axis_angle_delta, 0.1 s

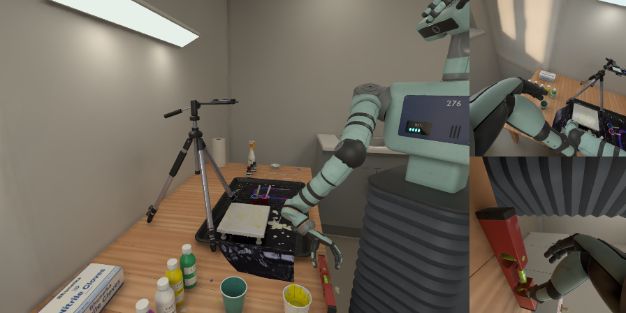R 347 -115 71, 39 53 -75, -73 68 10, 54, tips 13 6 105, 18 73 106, 4 72 105. L 317 64 783, -29 -71 -64, -95 14 27, 81, tips 13 10 103, 18 -89 104, 3 -89 105. Camera 947 302 637, -50 -82 -27, -86 52 -1

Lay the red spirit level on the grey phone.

right position: 0.3 0.9 -2.4; rotation: -0.46 -0.51 -0.73 0.2; gripper: 3.5; thumb: 0.0 1.1 0.0; index: 0.0 -0.9 0.0; middle: 0.0 -1.2 0.0
left position: 0.0 0.0 0.0; rotation: 0.64 -0.76 -0.09 0.1
